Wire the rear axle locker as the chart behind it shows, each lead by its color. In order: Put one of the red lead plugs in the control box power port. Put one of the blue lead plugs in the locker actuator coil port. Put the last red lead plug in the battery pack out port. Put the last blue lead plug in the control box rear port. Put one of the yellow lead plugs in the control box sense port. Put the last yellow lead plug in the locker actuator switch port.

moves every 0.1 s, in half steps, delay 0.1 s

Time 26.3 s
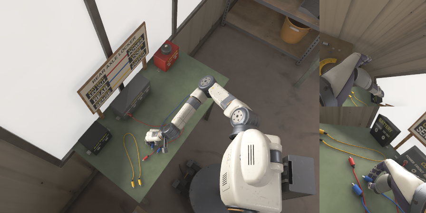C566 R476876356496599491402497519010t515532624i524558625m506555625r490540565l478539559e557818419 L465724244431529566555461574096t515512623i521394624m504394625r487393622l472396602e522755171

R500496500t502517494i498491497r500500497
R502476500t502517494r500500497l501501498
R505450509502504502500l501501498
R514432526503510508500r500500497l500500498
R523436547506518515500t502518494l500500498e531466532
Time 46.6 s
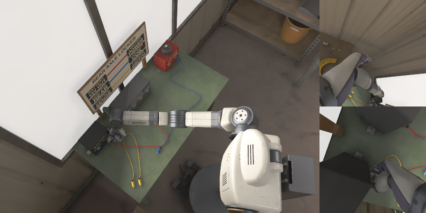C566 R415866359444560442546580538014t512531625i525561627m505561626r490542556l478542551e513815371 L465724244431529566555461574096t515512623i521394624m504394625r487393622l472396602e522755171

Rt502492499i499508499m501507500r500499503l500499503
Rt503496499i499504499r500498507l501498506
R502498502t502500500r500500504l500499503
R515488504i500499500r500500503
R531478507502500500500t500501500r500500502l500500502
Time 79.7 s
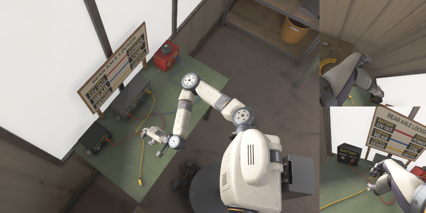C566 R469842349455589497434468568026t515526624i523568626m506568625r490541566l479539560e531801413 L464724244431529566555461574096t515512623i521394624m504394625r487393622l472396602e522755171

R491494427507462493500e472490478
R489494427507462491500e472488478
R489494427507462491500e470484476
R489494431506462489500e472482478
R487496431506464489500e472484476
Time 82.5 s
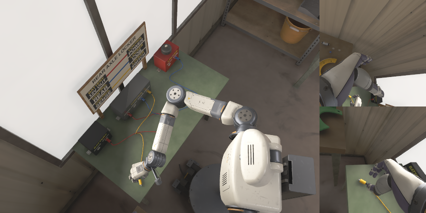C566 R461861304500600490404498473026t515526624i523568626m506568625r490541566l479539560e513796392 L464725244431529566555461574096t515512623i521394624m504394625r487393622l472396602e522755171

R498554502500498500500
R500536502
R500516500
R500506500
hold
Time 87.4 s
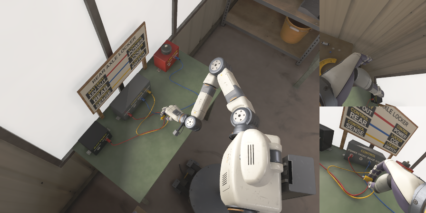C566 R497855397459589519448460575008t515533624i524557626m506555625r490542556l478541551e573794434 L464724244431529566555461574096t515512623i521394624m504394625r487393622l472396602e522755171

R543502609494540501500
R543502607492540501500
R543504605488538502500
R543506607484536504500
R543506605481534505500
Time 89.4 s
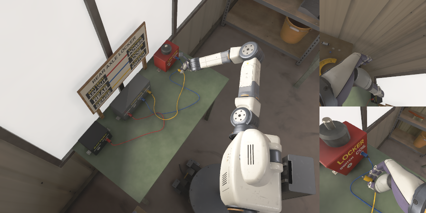C566 R524866474451587490535531588008t514534624i524557626m506555625r490542556l478541551e603769435 L465724244431529566555461574096t515512623i521394624m504394625r487393622l472396602e522755171

R500500498500500500500
hold
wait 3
R489500510493508491500
R476500518487516482500
R470498517485516480500
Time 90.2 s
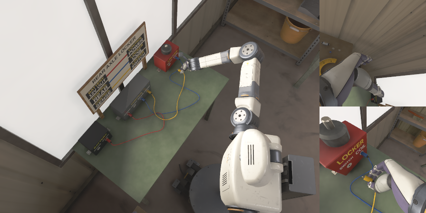C566 R523866475454588488540532586008t514534624i524557626m506555625r490542556l478541551e599771436 L465724244431528566555461574096t515512623i521394624m504394625r487393622l472396602e522755171

R472498514487514484500
R476498516490512485500
R476498516490512485500
R471498521487516482500
R465498524484518478500
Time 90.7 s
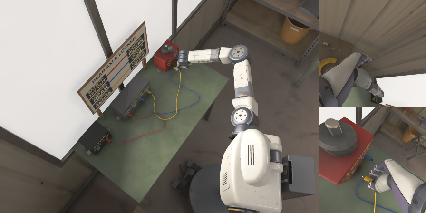C566 R517866479466592483555534576008t514534624i524557626m506555625r490542556l478541551e587779437 L465724244431529566555461574096t515512623i521394624m504394625r487393622l472396602e522755171

R470500517488514486500
R481500511495506495500
R491500507
R491498507
R487498506
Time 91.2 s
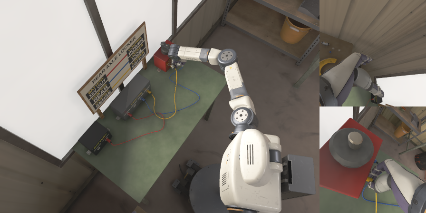C566 R511866483472594479564534569008t514534624i524557626m506555625r490542556l478541551e577784436 L465724244431529566555461574096t515512623i521394624m504394625r487393622l472396602e522755171

R483498505
R480498503502502502500
R476498504
R474498504503500504500
R472498504
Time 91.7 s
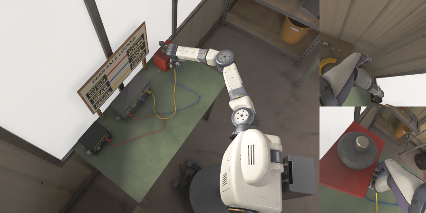C566 R509865484472594480564534569007t514534624i524558626m506556625r490542556l478541551e573786436 L465724244431528566555461574096t515512623i521394624m504394625r487393622l472396602e521755171

R474498502
hold
hold
R486500502
R496500503499498504500
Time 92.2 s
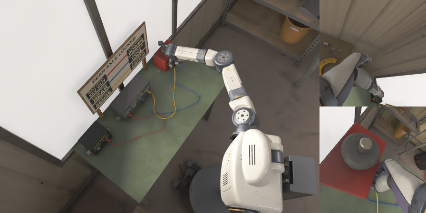C566 R508865485473594481565533569007t512536624i524559626m505557625r490542556l478541551e573786436 L465724244431528566555462574096t515512623i521394624m504394625r487393622l472396602e522755171

R500502500498498502500
R504502499498498500500t503514495i498490497m500492497
Rt500505499i499497499m500498499
R502502498t499499500i500501500m500501500
Rt499498500i500504500m500504500
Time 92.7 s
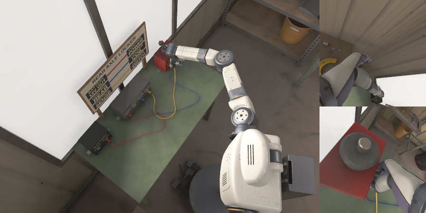C566 R509865484472594479564534569009t513534625i524559626m505557625r490542556l478541551e574785436 L464724244431529566555461574096t515512623i521394624m504394625r487393622l472396602e522755171

Rt499496500i500505500m499505500
R502500500t501492500i500509500m500509500r500500503l500500503
Rt502494500i500506500r500499504l500499503
Rm501504500r500500505l501498506
Ri500500499r500499505l500499503
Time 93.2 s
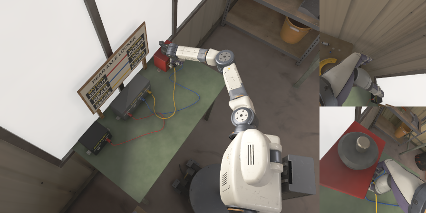C566 R509865484472594479564534569026t514526625i524568626m505567625r490542559l478541554e575785436 L465725244431529566555461574096t515512623i521394624m504394625r487393622l472396602e522755171

R502498500r500500503l500500503
R510486498r500500502l500500502
R524470496t500495500i500505500m500506500r500500502
R543448493503498504500t500483500i500517500m500518500l501500501
R562436492505494507500t500483500i500517500l501500501
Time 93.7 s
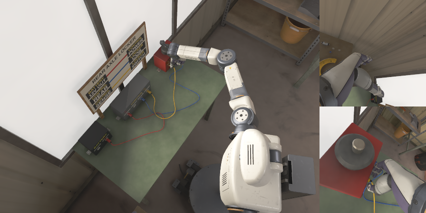C566 R512861484472594479563534569033t515523625i524571625m506571625r490541564l478540558e582781437 L464725245431529566555461574096t515512623i521394624m504394625r487393622l472396602e522755171

R578434492510490513500r500499501
R588436492513486518500l500499501
R594438492515484520500e631426472
R592440490513484520500e623436461
R586444491513484520500
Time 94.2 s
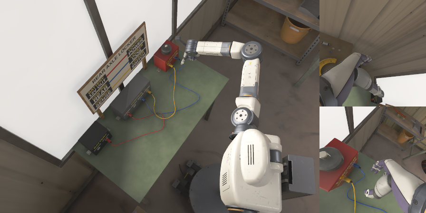C566 R533845482461591486551533579062t515508624i524586625m506585625r490540566l479539559e613763432 L465725244431529566555461574096t515512623i521394624m504394625r487393622l472396602e522755171

R576450492513486518500
R558462495510488513500
R536476498505492509500
R518490499
hold
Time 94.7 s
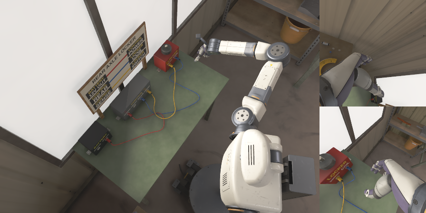C566 R548834480451587490538532587062t515508624i524586625m506585625r490540566l478539559e629755423 L465724244431528566555461574096t515512623i521394624m504394625r487393622l472396602e522755171

R498500500
hold
hold
hold
hold
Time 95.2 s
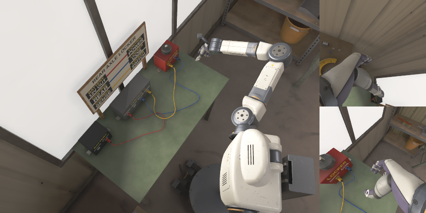C566 R548834480451587490538532587062t515508624i524586625m506585625r490540566l478539559e629755423 L465724244431529566555461574096t515512623i521394624m504394625r487393622l472396602e522755171

hold
hold
hold
hold
hold
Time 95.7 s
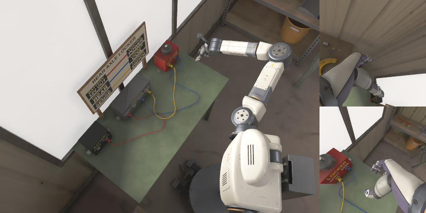C566 R548834480451587490538532587062t515508624i524586625m506585625r490540566l478539559e629755423 L465724244431529566555461574096t515512623i521394624m504394625r487393622l472396602e522755171

done
